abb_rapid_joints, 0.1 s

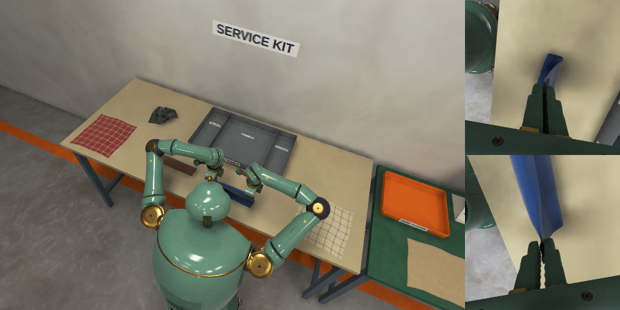R joints 146 31 -101 118 -92 101 -37, 437 -100 140, 6 -1 -100, 100 -5 6, 7. L joints 130 32 -83 117 153 -121 37, 440 101 146, 8 1 -100, 100 -3 8, 2. Torso joints 157. Base. Camera -241 -193 1287, 59 18 -78, 37 -93 7
T_ROB_R: MoveAbsJ [145.8,31.5,-101.0,117.8,-92.3,101.3,-36.8], vmax, fine, tool0;
T_ROB_R: g_MoveTo 6.9;
T_ROB_L: MoveAbsJ [130.4,31.8,-82.8,117.0,152.8,-121.3,37.4], vmax, fine, tool0;
T_ROB_L: g_MoveTo 2.5;
Set_torso [157.3];
Set_base [0.0,0.0,0.0];

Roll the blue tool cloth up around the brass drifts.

T_ROB_R: MoveAbsJ [144.8,32.2,-99.3,124.1,-92.3,99.5,-30.2], vmax, fine, tool0;
T_ROB_L: MoveAbsJ [130.3,32.7,-82.9,123.8,151.5,-117.9,40.8], vmax, fine, tool0;
T_ROB_L: g_MoveTo 5.1;
Set_base [0.0,0.1,0.0];
